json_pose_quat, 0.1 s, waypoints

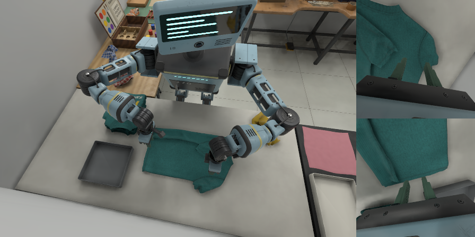R 476 -166 904, 9 0 -100, 100 -1 9, 32. L 551 164 902, 9 -1 -100, 100 1 9, 46. Base. Camera 801 77 1741, -50 -13 -86, -19 98 -3
{"right": {"position": [0.476, -0.166, 0.904], "rotation": [0.034, 0.709, 0.704, 0.032], "gripper": 0.032}, "left": {"position": [0.551, 0.164, 0.902], "rotation": [0.035, 0.703, 0.710, 0.028], "gripper": 0.046}, "base": [0.000, 0.000, 0.000]}

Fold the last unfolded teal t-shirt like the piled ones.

{"right": {"position": [0.521, -0.171, 0.888], "rotation": [0.039, 0.709, 0.703, 0.032]}, "left": {"position": [0.590, 0.160, 0.889], "rotation": [0.031, 0.703, 0.710, 0.024], "gripper": 0.043}}
